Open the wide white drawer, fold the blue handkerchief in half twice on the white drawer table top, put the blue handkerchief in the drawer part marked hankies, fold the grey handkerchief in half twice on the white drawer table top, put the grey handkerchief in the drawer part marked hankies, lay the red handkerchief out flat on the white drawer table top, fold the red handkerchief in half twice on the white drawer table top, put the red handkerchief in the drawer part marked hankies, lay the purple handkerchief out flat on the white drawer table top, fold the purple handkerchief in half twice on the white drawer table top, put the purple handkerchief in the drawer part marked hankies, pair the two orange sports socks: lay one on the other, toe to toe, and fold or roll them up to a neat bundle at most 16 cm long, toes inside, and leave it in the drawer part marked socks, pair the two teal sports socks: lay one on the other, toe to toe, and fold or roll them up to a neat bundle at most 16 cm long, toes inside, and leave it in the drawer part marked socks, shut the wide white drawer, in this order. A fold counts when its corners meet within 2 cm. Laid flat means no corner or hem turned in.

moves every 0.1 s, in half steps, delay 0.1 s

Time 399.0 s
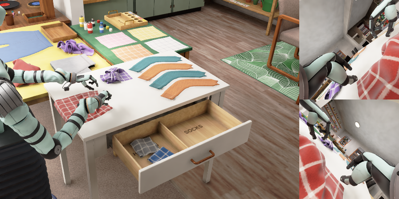C533 R448743612530579554538438569014t513521605i513558605m506536562e397732503 L425744648560579511423561485010t513477604i513445605m505464563e304721637

R497522496 L497522496
R496516498 L498514495
R496508498 L497508496
hold
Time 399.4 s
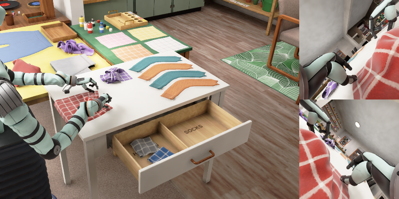C533 R448747612530579554538438569013t513522604i513558605m506536562e396732503 L425747648561579511423562485008t513475604i513445605m505464563e304723635

hold
Rt500498500 Lt500504501
hold
Rt500497501 Lt500505501
Rt500497501
Lt500506501
R499502497t500496501
R503502495 Lt500507501
R508502488 L500504500
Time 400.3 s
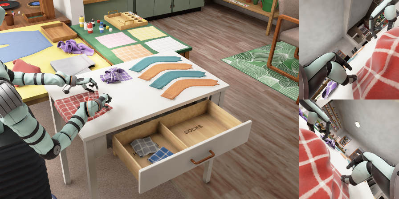C533 R448747612530579554538438569012t513522604i513558605m506536562e396732503 L425747648560579511423561485008t513475604i513445605m505464563e304723635

R513502484 Lt500507501
R518504482t499495500 L500504500t499507501
R521504481 L501504503t499508501
R520504483 L503504504
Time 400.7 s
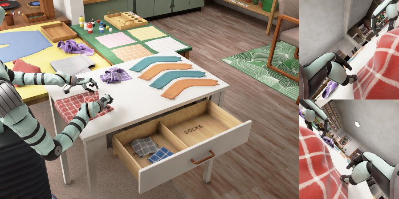C533 R451747610530579554538438569012t514523605i513558605m506536562e399732501 L425747649560579511423561485009t514475604i513445605m505464563e305723636

R520502487 L503506504t498508501
R520502492t499494501 L502506505
R518504496t498495501 L504506506t497507501
R517504497 L505506507
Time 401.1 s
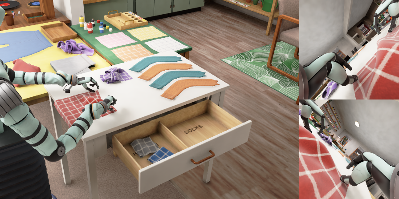C533 R456747607530579554538438569013t514521604i513558605m506536562e403730498 L426747650561579511423562485010t514477604i513445605m505464563e305722637

R517504502 L506506505
R516504504t498495501 L508506506t497507502
R518504504 L510506507
R519504507t498494501 L513506511
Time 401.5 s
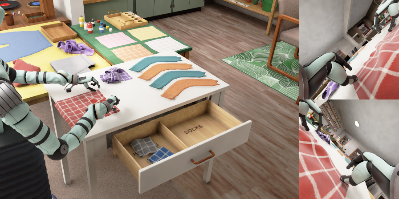C533 R459746607530579554538438569013t513521604i513558605m506536562e406728499 L427747651561579511423562485010t513477604i513445605m505464563e307721638

R518504509 L517508511
R518504509 L519508512t498508501
R520506510t498495500 L519508512
R520506510 L521506512
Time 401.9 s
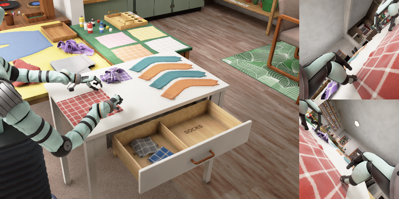C533 R464746609530579554538438569014t513521605i513558605m506536562e410726501 L430747654561579511423562485009t512476605i513445605m505464563e311719639

R513506509 L517508511
R508504506 L512508508t498509500
R503504504 L505508503
hold
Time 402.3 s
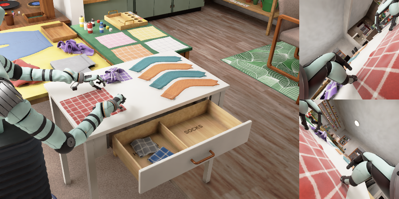C533 R467746611530579554538438569014t512521604i513558605m506536562e413724503 L434747657560579511423561485010t512476605i513445605m505464563e315717641

hold
Lt499508501
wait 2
R496490500 L499492497
R496474500 L499476497
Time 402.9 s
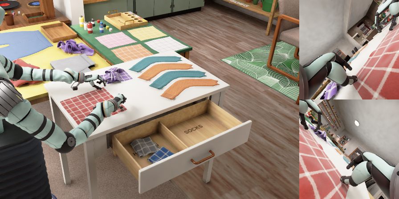C533 R468746611530579554538438569016t512518605i513558605m506536562e413723504 L434746657560579511422561485013t512480605i513445605m505464563e315717641

R496464498t500500501 L499466497t500504501
R495464497t501503500 L496466494t501495500
R493476496t502504500 L495478493t501493499
Rt501503499
